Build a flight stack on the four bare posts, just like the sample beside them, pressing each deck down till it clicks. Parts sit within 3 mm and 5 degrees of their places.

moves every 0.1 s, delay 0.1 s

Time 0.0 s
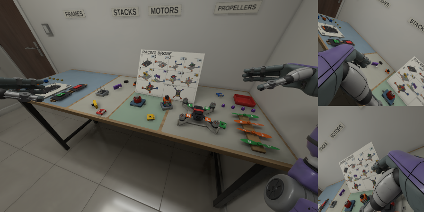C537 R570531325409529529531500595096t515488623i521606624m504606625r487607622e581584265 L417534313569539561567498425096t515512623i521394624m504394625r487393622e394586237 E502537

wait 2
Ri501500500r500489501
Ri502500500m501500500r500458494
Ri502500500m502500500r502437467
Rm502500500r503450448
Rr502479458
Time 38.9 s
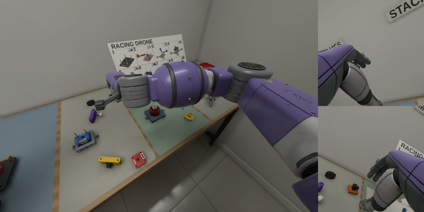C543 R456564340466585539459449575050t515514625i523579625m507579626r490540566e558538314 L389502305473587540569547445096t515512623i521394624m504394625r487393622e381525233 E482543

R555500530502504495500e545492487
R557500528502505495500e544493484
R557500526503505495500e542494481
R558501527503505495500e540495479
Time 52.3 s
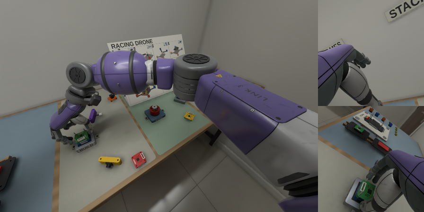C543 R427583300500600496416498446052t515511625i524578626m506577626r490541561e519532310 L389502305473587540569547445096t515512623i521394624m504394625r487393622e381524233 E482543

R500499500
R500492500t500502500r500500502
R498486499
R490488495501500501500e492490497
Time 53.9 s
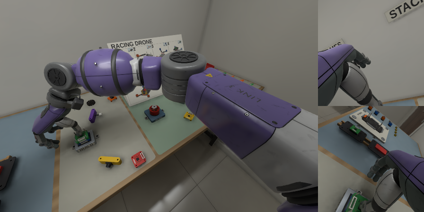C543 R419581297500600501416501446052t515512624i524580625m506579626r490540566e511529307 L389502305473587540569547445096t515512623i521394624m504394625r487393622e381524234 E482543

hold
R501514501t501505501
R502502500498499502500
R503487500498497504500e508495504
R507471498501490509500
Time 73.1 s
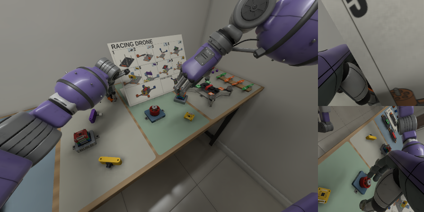C543 R523552330490591540418515444050t515514624i524579625m507579625r490540566e605521287 L432591367499600502576502435038t515483625i524430626m506430626r490460565e427550278 E482543

Lt501492499r500500497
hold
Lr500499498
L499502500r500499498
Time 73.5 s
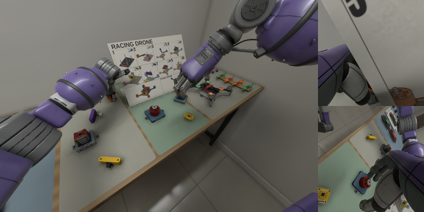C543 R523552330490591540418515444050t515514624i524579625m507579625r490540566e605521288 L432591367499600502576502435036t515482624i524431625m506431626r490460561e428550278 E482543

L499498500e497496500
L500493500500500500500
L500485500
L500477500
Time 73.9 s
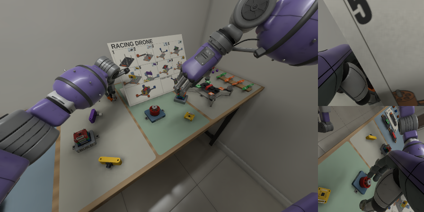C543 R524552329490591540418515444050t515514624i524579625m507579625r490540566e605521287 L432590366499600501576502435036t515482624i524430625m506431626r490459559e427549278 E482543

L500469499501503500500
L500465497502507501500
L499464492508513502500
L499466485514520503500
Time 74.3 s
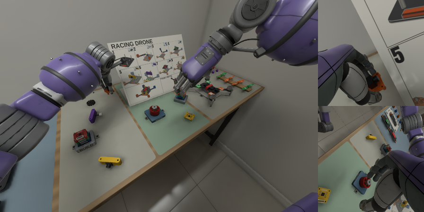C543 R523552330490591540418515444050t515514624i524579625m507579625r490540566e605521287 L432576366498600505571505430036t515482624i524430625m506431626r490459559e424545277 E482543

L498474477518522505500e449511465
L499481472519522507500e451512459
L500489469519522509500e456514455
L500494467518522511500e460513452
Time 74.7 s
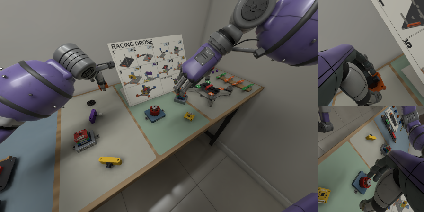C543 R523552330489591540418515444050t515514624i524579625m507579625r490540566e605521287 L431565357494595532544531416036t515482624i524430625m506431626r490459559e404548264 E482543

L500499465513523513500e465507452
L499501463508524515500e468499452
L499502462503526516500e471488454
L499501462497527515500e475482457
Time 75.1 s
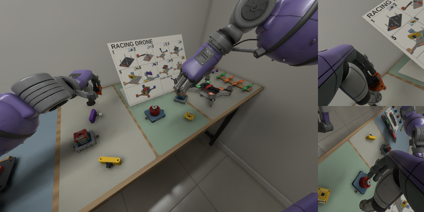C543 R523552330490591540418515444050t515514624i524579625m507579625r490540566e605521287 L431564343490586551506551414036t515482624i524430625m506431626r490459559e389551244 E482543

L498501462493527514500e479476460
L498500464491526513500
L497500467486525510500
L497499470481523507500
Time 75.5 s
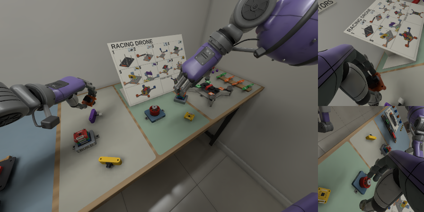C543 R523552330490591540418515444050t515514624i524579625m507579625r490540566e605521287 L430564327491589545464539416036t515482624i524430625m506431626r490459559e380542227 E482543

L497499472479522504500
L498500471478523501500
L498503470479524499500
L499507469481524498500
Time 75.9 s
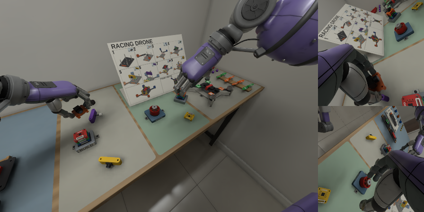C543 R523552330490591540418515444050t515514624i524579625m507579625r490540566e605521287 L429565313496598519435513425036t515482624i524430625m506431626r490459559e378534224 E482543

L499516473486522497500
L499524477491518498500
L498523486495510499500
L499515495
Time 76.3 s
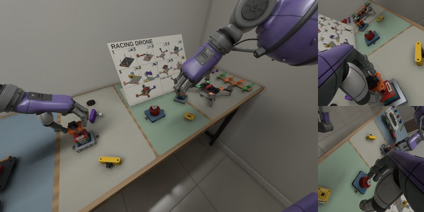C543 R523552330490591540418515444050t515514624i524579625m507579625r490540566e605521287 L429573301502600502416503445036t515482624i524430625m506431626r490459559e378536222 E482543

L500508500
L500505500
L500502500
L500501500
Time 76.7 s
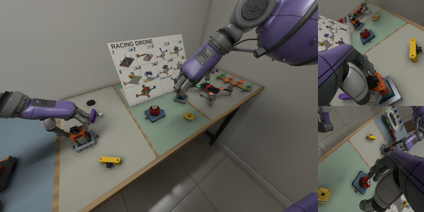C543 R523552330490591540418515444050t515514624i524579625m507579625r490540566e605521287 L429575301502600502416503446036t515482624i524430625m506431626r490459559e378537222 E482543

hold
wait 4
L500501501500501500500
L500502502501502501500
hold
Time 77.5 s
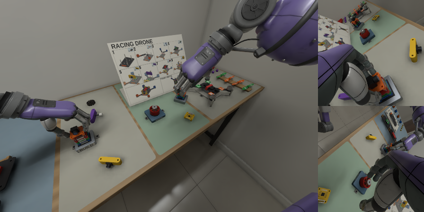C543 R523552330490591540418515444050t515514624i524579625m507579625r490540566e605521287 L429576301502600502416503446036t515482624i524430625m506431626r490459559e378537223 E482543

L500502500
hold
hold
hold
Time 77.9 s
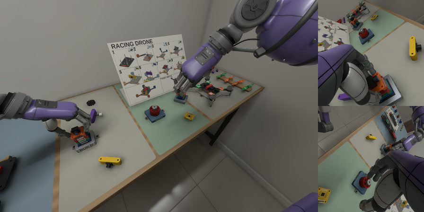C543 R523552330490591540418515444050t515514624i524579625m507579625r490540566e605521287 L429577302501600503415502447036t515482624i524430625m506431626r490459559e378538223 E482543

L500502500
L500503500
L500503500
L500502500
L500502500
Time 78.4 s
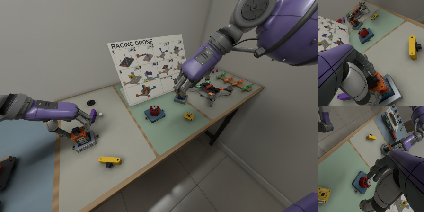C543 R523552330490591540418515444050t515514624i524579625m507579625r490540566e605521287 L429577302501600503415502447036t515482624i524430625m506431626r490459559e378538223 E482543

hold
hold
hold
Lt500494499i499502500m500503499
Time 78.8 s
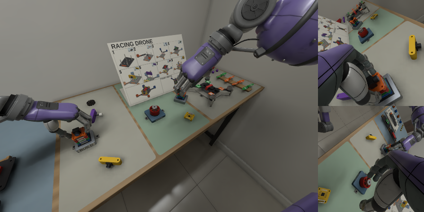C543 R523552330490591540418515444050t515514624i524579625m507579625r490540566e605521287 L429578302501600502415502447036t515482624i524430625m506431626r490459559e378538223 E482543

Lt500498500i500501500m500501500
Lt500501500i500499500m500499500
Lt500501500m500499500
Lt500502500i500498500m500498500
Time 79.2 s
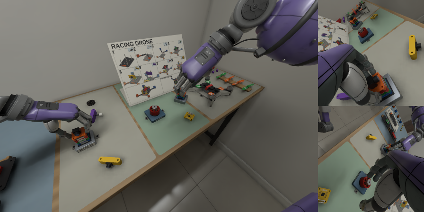C543 R523552330490591540418515444050t515514624i524579625m507579625r490540566e605521287 L429578302501600502415502447039t515483625i524429625m506430626r490459559e378538223 E482543

Lt500502500i500497500m500497500
Lt500505500i500493500m500493500r500500501
Lt500503500i500493500m500492500r500501504
Lt500501500r500501505
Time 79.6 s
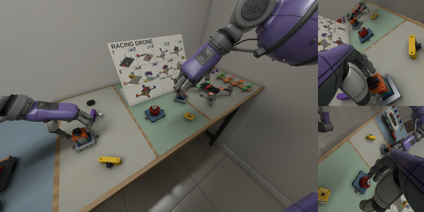C543 R523552330490591540418515444050t515514624i524579625m507579625r490540566e605521287 L429578302501600502415502447047t515486625i524424625m507424626r490459560e378538223 E482543

Lt500499500r500501504
L500498500m500500499r500500503
L500490500
L500482500
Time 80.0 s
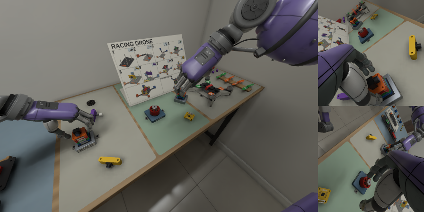C543 R523552330490591540418515444050t515514624i524579625m507579625r490540566e605521287 L429577302501600502415502447050t515486625i524421625m507421625r490460565e378538223 E482543

L500481500
L501484501e500491503
L509490508
L517496513499500500500
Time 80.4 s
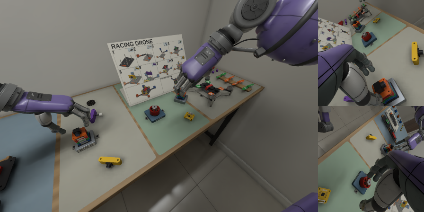C543 R523552330490591540418515444050t515514624i524579625m507579625r490540566e605521287 L430570303501600503415502447050t515486625i524421625m507421625r490460566e379535225 E482543

L516502513
L511505509499500500500
L505508504
L502509501
